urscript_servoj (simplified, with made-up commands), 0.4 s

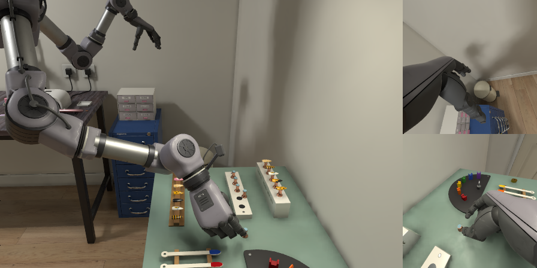R joints -12 47 75 4 -50 136, 386 -718 842, 58 -7 -81, -31 -94 -13, 11, tips 15 28 125, 22 65 126, 5 44 74, -11 40 66, -27 38 59. L joints 32 17 117 -161 111 -171, 522 214 1115, 0 0 -100, -100 0 0, 96, tips 15 12 123, 26 -105 124, 5 -106 125, -16 -106 122, -40 -102 103. Torso joints 592. Base. Camera 36 -1140 1331, 46 78 -42, 87 -50 2
right: servoj([-0.2149, 0.8185, 1.3099, 0.0671, -0.8734, 2.3717])
right: rq_move(226)
right: set_thumb([0.015, 0.028, 0.125])
right: set_index([0.022, 0.065, 0.126])
right: set_middle([0.005, 0.044, 0.074])
right: set_ring([-0.011, 0.040, 0.066])
right: set_little([-0.027, 0.038, 0.059])
left: servoj([0.5526, 0.3053, 2.0490, -2.8158, 1.9332, -2.9932])
left: rq_move(0)
left: set_thumb([0.015, 0.012, 0.123])
left: set_index([0.026, -0.105, 0.124])
left: set_middle([0.005, -0.106, 0.125])
left: set_ring([-0.016, -0.106, 0.122])
left: set_little([-0.040, -0.102, 0.103])
set_torso([0.592])
set_base([0.000, 0.000, 0.0000])

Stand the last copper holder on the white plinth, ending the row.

right: servoj([-0.0944, 0.7321, 1.1729, 0.0049, -0.8246, 2.3019])
right: rq_move(227)
right: set_thumb([0.015, 0.029, 0.124])
right: set_ring([-0.012, 0.040, 0.066])
right: set_little([-0.027, 0.038, 0.060])
